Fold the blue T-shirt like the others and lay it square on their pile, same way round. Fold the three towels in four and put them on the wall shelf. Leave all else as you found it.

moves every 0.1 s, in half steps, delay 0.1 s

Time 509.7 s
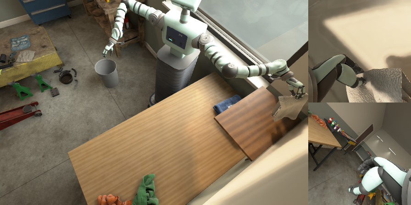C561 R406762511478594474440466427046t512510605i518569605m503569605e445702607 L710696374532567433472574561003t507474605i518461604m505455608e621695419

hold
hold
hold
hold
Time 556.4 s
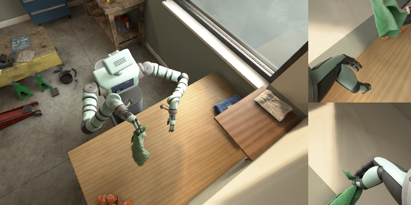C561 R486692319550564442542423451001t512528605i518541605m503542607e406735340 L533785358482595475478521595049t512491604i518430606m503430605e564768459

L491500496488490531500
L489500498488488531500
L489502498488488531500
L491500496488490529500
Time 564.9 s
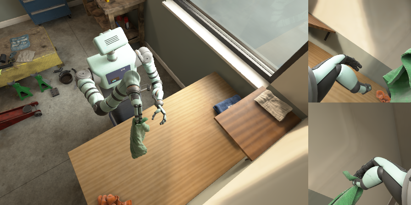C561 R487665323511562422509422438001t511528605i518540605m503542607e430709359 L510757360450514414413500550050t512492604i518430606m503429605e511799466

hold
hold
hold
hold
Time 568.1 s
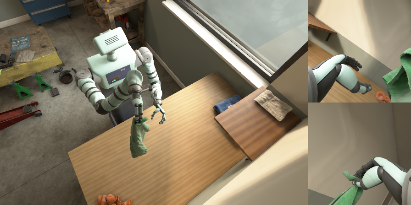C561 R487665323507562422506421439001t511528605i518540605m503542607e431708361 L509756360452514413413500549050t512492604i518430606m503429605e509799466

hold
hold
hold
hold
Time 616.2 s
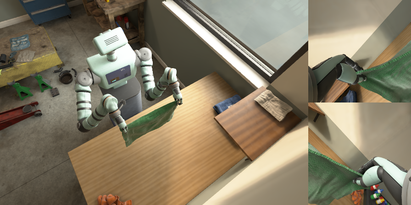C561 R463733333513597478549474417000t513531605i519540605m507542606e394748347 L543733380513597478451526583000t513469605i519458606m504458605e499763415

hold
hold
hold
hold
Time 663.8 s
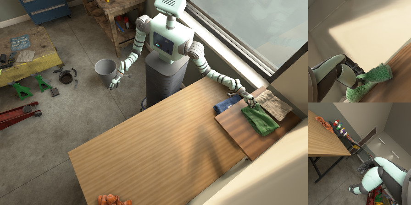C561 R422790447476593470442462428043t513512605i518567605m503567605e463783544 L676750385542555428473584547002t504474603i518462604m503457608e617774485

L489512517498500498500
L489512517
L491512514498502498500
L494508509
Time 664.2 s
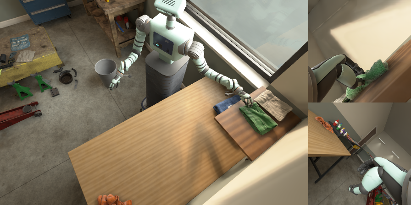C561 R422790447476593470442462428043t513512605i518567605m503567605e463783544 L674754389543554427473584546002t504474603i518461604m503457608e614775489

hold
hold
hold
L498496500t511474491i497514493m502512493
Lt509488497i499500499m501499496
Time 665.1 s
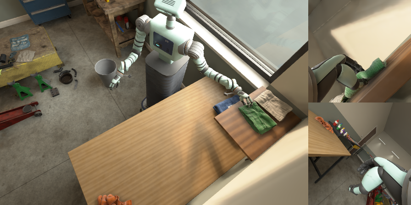C561 R422790447476593470442462428043t513512605i518567605m503567605e463783544 L674755390542553426474585546022t511479604i518445606m503443606e614775491

Lt501505500i499495499m501496499
Lt501505500i500501500
Lt500506500m500501500
hold
Lt500507501
hold
L496496503t500508501
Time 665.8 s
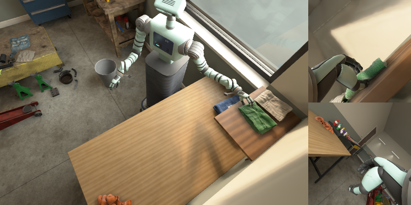C561 R422790447476592470442462428043t513512605i518567605m503567605e463783544 L674755390542553426474585546031t513481604i518437605m504438605e614775491

hold
Lt500508501
hold
L498498502
L497496505
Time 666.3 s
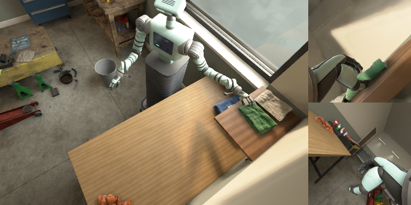C561 R422790447476593470442462428043t513512605i518567605m503567605e463783544 L673755390542553426474585546033t513483604i518438605m504438605e614775491

L494496509502498502500t500508501
L491498514
L489498515502500502500e488504509
L491498516e490502510
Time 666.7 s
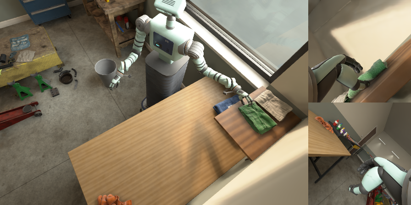C561 R422790447476593470442462428043t513512605i518567605m503567605e463783544 L672754392542554427473584547034t513484605i518438605m504438605e612775492

L490496519505500503500t500506500
L486494521505500503500
L483492524505500503500
L479490527507500503500
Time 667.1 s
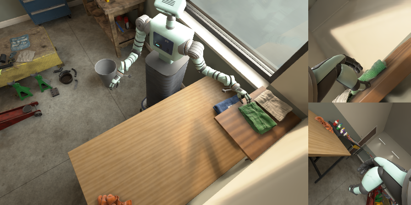C561 R422790447476593470442462428043t513512605i518567605m503567605e463783544 L670754396541557429471582549036t513487605i518438605m504438605e610776495

L479488529507500503500t500502499
L479488529505502503500t500497499
L474482522507508505500t500495499
L466472515513518505500t500495500
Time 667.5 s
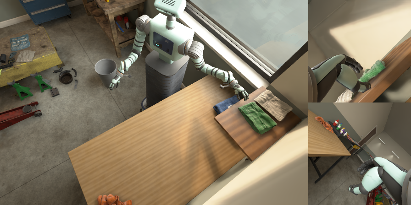C561 R422790447476593470442462428043t513512605i518567605m503567605e463783544 L665752402539561431470579554038t513488604i518438605m504438605e608775500

L461466510518524507500
L458466507518528507500
L458468507518528507500
L458468507518528509500e560428533
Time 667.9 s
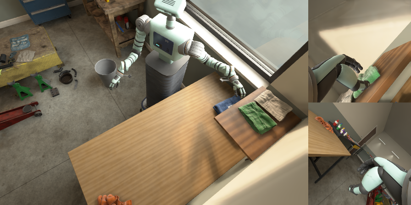C561 R422790447476592470442462428043t513512605i518567605m503567605e463783544 L656746405524571434478570568034t513484604i518438605m504438605e618765510

L455468499518528507500e555432519
L449470488517528503500e548450496
L445474479516528501500e541474471
L443476471516530501500e540484455
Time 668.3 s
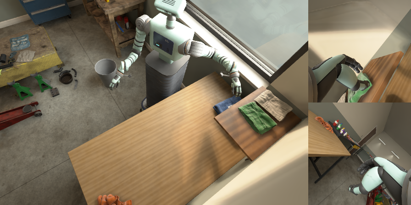C561 R422790447476592470442462428043t513512605i518567605m503567605e463783544 L646740404508581441491559580034t513484604i518438605m504438605e630751513

L440476467516530499500e540482449
L440476467514528499500e540480445
L440476467514528499500e542468444
L440476467516530499500e540466437
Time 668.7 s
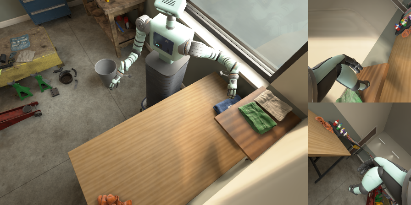C561 R422791447476593470442462428043t513512605i518567605m503567605e463783544 L632736397497587451510549587034t513484604i518438605m504438605e639747502

L439476470516530499500e533470432
L439476470514528499500e531462434
L452480477510522500500
L478490490
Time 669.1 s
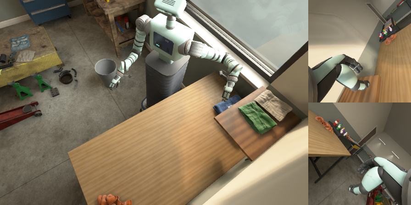C561 R422790447476593470442462428043t513512605i518567605m503567605e463783544 L619732391489592463530538587034t513484604i518438605m504438605e647739488

L494494499
L498496502500500500500
hold
hold
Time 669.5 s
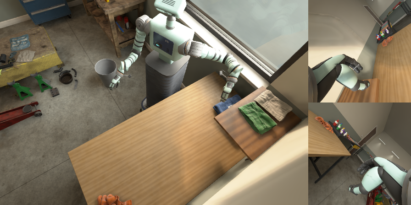C561 R422790447476592470442462428043t513512605i518567605m503567605e463783544 L618731390487593465532537587034t513484604i518438605m504438605e648737485

hold
R498500500
R498510500e519514492 L498506500e507486513
R498526502e536534484 L498522500e511478522
R498540502e540548484 L496538503e509488523
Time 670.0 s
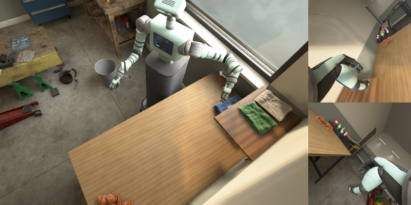C561 R422793447476593470442462428043t513512605i518567605m503567605e465784543 L618733390488593465532537587034t513484604i518438605m504438605e649735486

R498548500e538550484 L496546501e504500522
R498548500e532548485 L496544501e501508516
R498542500e526546486 L498540500e499512513
R498536500e525544485 L498536500e498512511
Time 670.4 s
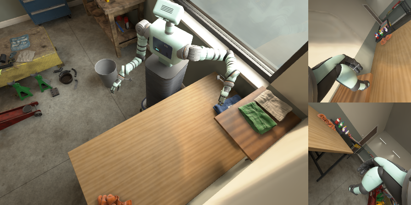C561 R422804447477593470442462428043t513512605i518567605m503567605e473795540 L618744390488593465532537587034t513484604i518438605m504438605e650735491

R498530500e525542483 L498530502e498508509
R498518500e524538479 L498518502e498504509
Re521520481 L498504502e499498504
Le500494500
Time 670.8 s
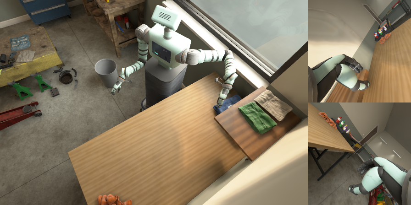C561 R422810447476593470442462428043t513512605i518567605m503567605e478804537 L618750390487593465532537587034t513484604i518438605m504438605e649737493

hold
hold
hold
B501500500
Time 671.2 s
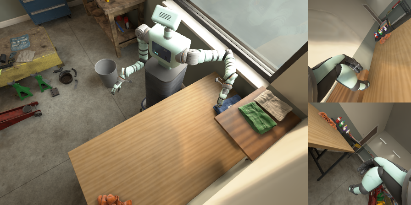C561 R422809447476592470442462428043t513512605i518567605m503567605e479804536 L618750390487593465532537587034t513484604i518438605m504438605e650736493

B505499500
R498500500 L498498500 B511496499
B518494498
B525492497
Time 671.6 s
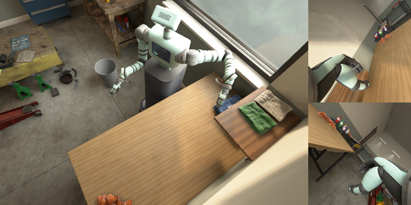C561 R420809445476592470442462428043t513512605i518567605m503567605e477804535 L616750389487593465532538587034t513484604i518438605m504438605e647736492

B531490497
B537488496
B542486495
B547484495
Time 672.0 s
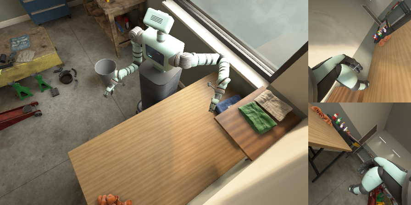C561 R406809438476592471441462429043t513512605i518567605m503567605e466804527 L601750379487593465533538587034t513484604i518438605m504438605e636736483

B552483495
B557482494
B560480494
B562479494
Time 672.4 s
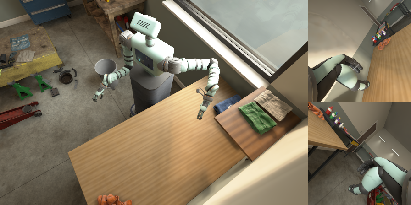C561 R383809427475592471440462430043t513512605i518567605m503567605e446804516 L577750364486593465534538586034t513484604i518438605m504438605e615736468

B565479493
B566478493
B567478493
B567478493
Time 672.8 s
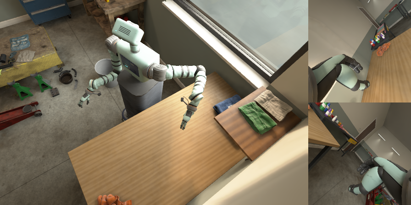C561 R356809413475593472438462431043t513512605i518567605m503567605e421804501 L548750347486593466536537585034t513484604i518438605m504438605e589736451

B567478493
B566478493
B565479493
B562479493
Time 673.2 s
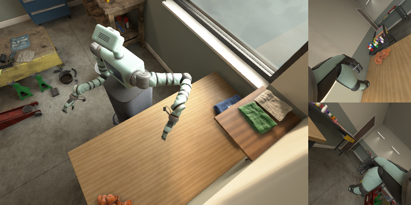C561 R327809400474593472437462432043t513512605i518567605m503567605e394804487 L518750329485593466538537585034t513484604i518438605m504438605e561736432

B559480494
B555482494
B551484495
B547485495
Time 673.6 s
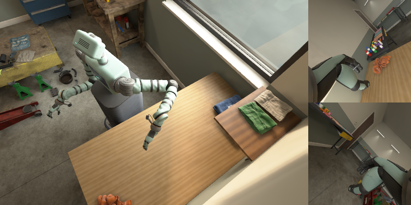C561 R302810389474593473436462434043t513512605i518567605m503567605e370804474 L491750315484593466540537584034t513484604i518438605m504438605e536736417

B542486496
B536488496
B529490497
B523492498
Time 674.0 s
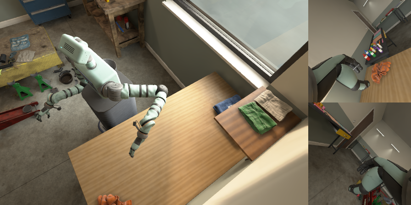C561 R285810382474593473435462434043t513512605i518567605m503567605e353804466 L473750305484593466541537583034t513484604i518438605m504438605e518736406

B517495498
B511497499
hold
hold
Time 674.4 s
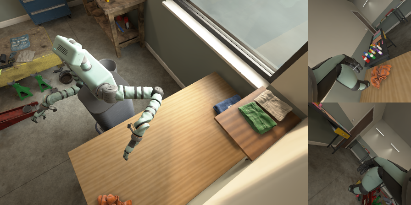C561 R278809379473593473434462435043t513512605i518567605m503567605e346804462 L467750302484593466541537583034t513484604i518438605m504438605e510736402

hold
hold
hold
hold
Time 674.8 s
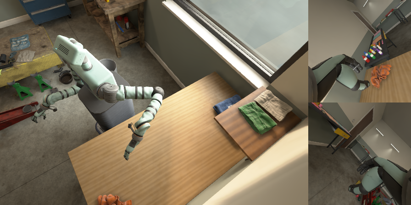C561 R279809380473592473435462435043t513512605i518567605m503567605e346804462 L468750302484593466541538583034t513484604i518438605m504438605e510736401

hold
hold
hold
L498522482500498500500t500503500i500497500m500496500e497538476
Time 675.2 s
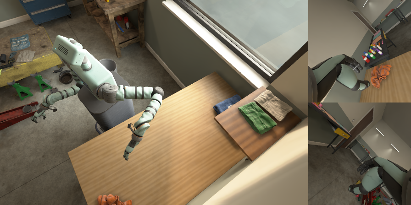C561 R279809379473593473435462435043t513512605i518567605m503567605e345804462 L467750302484593466541537583034t513484604i518438605m504438605e510736401

L498548460t500505500i500495500m500495500e488580451
L497556447500496500500e481592447
L498556449e473586448
L496556452500496498500e475568456
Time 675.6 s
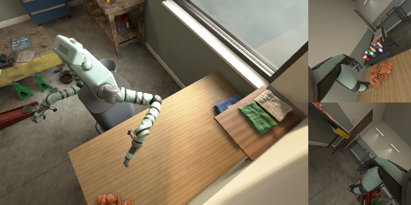C561 R279809379473593473435462435043t513512605i518567605m503567605e346804462 L467761293484593466539537584042t513488604i518433605m504433605e507750393

L497554454
L497554454500496500500
L499556453500496500500e485526466
L498556451498496498500e485522466
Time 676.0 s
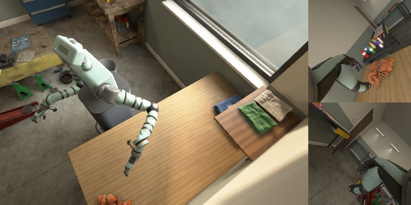C561 R279809380473593473435462435043t513512605i518567605m503567605e345804462 L467774282485593466537537585043t513489604i518433605m504433605e502761384

L498554451498496500500e479528466
L499552457500496500500
L499550464
L498548470498496498500
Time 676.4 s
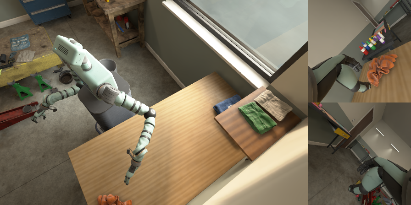C561 R279809379473593473435462435043t513512605i518567605m503567605e345804462 L466787271486593466535537586043t513489604i518433605m504433605e498767377

L497544474
L497542476498498500500
L497544476498498500500
L497544474498498500500
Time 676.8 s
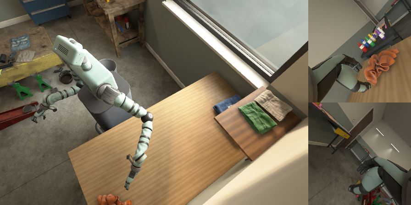C561 R279809379473593473435462435043t513512605i518567605m503567605e345804462 L466798265486592464534538586043t513489604i518433605m504433605e493772372

L497544474498498500500
L497544476498498500500
L497544476498498500500e469524478
L497544476498498500500
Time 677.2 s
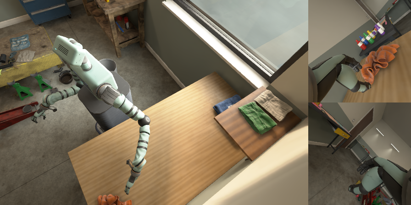C561 R279809379473593473435462435043t513512605i518567605m503567605e345804462 L465808259486592463533539586043t513489604i518433605m504433605e488777367

L497540478498498500500
L500522488
L500504498
hold
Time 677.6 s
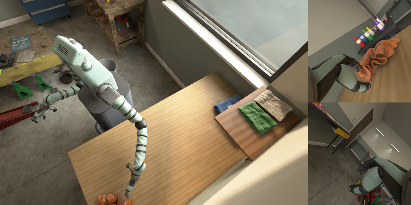C561 R279809379473593473435462435043t513512605i518567605m503567605e345804462 L465816254486592462532540586043t513489604i518433605m504433605e482780363

hold
hold
hold
L496500493498486500500t500497500i500501500
L494504483498472500500t500491499i500505500m500503500
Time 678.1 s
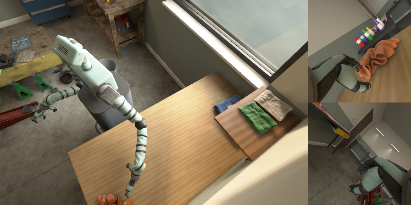C561 R279809379473593473435462435043t513512605i518567605m503567605e345804462 L465816255486592462532540586043t513489604i518433605m504433605e482781363

L494506481498466500500t500497500i500502500m500501500
L494506481498466498500t500501500m500501500
L492506481498466498500
L492506481498466498500i500499500
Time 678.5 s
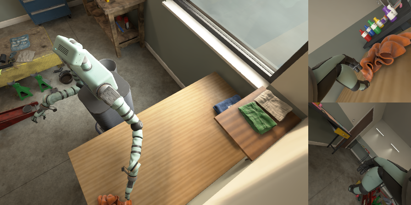C561 R279809379473593473435462435043t513512605i518567605m503567605e345804462 L464818250495591459511542590037t513484604i518435605m504434605e472788362

L494508481500466500500
L494512481500466500500
L492516481500466498500
L492516481500468498500
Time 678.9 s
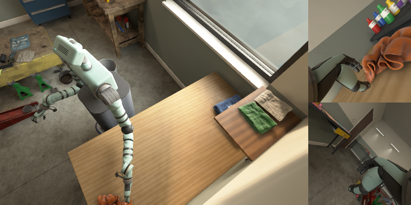C561 R279809379473593473435462435043t513512605i518567605m503567605e346804462 L463821245505591458488542590040t513487604i518435605m504434605e454794358

L494516483500472498500
L495516485500476498500
L494516491500484500500
L497512496500492500500
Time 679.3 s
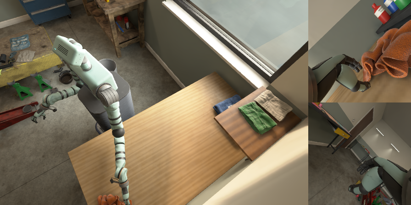C561 R279809379473593473435462435043t513512605i518567605m503567605e346804462 L461825241514591460469542585040t513487604i518435605m504434605e439795351

L500506500
hold
hold
hold
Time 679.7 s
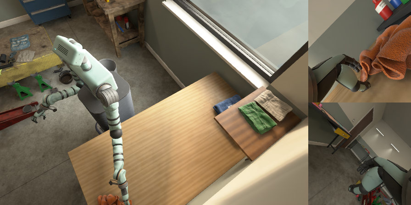C561 R279809379473593473435462435043t513512605i518567605m503567605e346804462 L461827240516591461466542584040t513487604i518435605m504434605e436794350

hold
hold
L501496504
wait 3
L502498498504498501500t500495500i500505500m500505500
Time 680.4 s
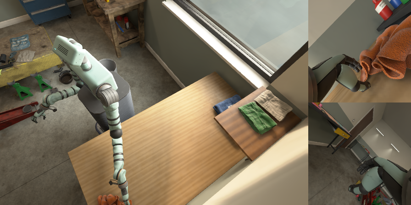C561 R279809379473593473435462435043t513512605i518567605m503567605e346804462 L461827240516591461466542584040t513487604i518435605m504434605e436794350

L501500494511498504500
L498500492511498506500t500499500i500500501m499500500
L498500492511498506500t500493499i500504500m500502500
L501498494513498505500t500499500i500501500
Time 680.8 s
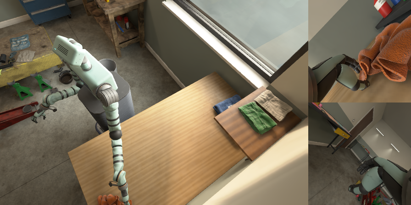C561 R279809379473593473435462435043t513512605i518567605m503567605e346804462 L461828239514593467464536586032t513483604i518438605m504438605e436792347

L504498497513500505500t500492499i500507499m500504500
L502498498511500506500t500502501i500499500m500501500
L502498498511500504500i500499500
L500498500507500503500
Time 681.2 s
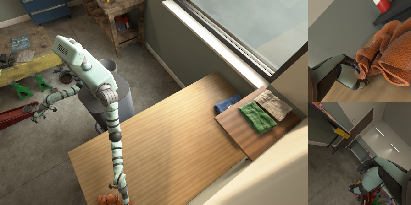C561 R279809379473593473435462435043t513512605i518567605m503567605e346804462 L461829238510597476462526589025t513479604i518442605m503440605e436788342

L500496502502500502500
hold
hold
L500496500t500496500i500503500m500503500
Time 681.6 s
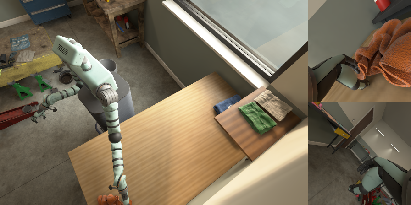C561 R279809379473593473435462435043t513512605i518567605m503567605e346804462 L461830237509597479462522590030t513482605i518439605m503440605e437787340

L500496498498500500500t500493500i500505500m500505500
L502496498498500498500i500505500
L504496499498500498500t500494500i500505500m500505500
L502496500t500494500i500505500m500505500
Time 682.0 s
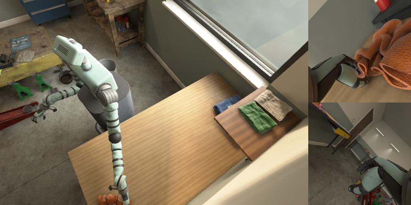C561 R279809379473593473435462435043t513512605i518567605m503567605e346804462 L462830236509597478462524590019t513476605i518444605m504444605e437787340

L502498498498500498500t500494500i500505500m500505500
L502496498t500494500i500505500m500505500
L502496500t500494500i500505500m500505500
L502496500498500500500t500494500i500505500m500505500
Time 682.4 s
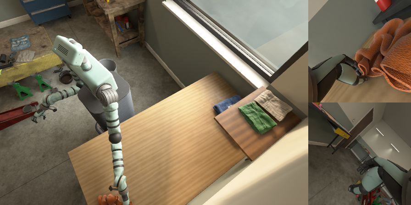C561 R279809379473593473435462435043t513512605i518567605m503567605e346804462 L462830236510597477462525589007t513470605i518450605m504450605e437786339

L502496498t500494500i500506500m500505500
L502496500t500493499i500506500m500505500
Lt500492499i500507499m500506500
Lt500494499i500508498m500507499
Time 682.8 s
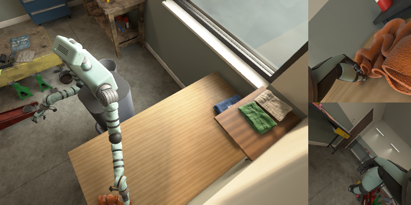C561 R279809379473593473435462435043t513512605i518567605m503567605e346804462 L462830235510597477462525589000t513467606i518454607m503454606e438786338

Lt500496499i500508498m500507499
Lt501486496i499508497m500505497
Lt502475491i498514494m501508495
Lt504465485i497519491m501510494
Lt504465483i496521489m501512493
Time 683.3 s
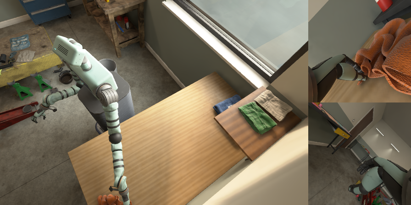C561 R279809379473593473435462435043t513512605i518567605m503567605e346804462 L462830235510597477462525589000t513466606i519456606m503456607e438786338

Lt503467484i495520490
hold
hold
L501488506498500498500
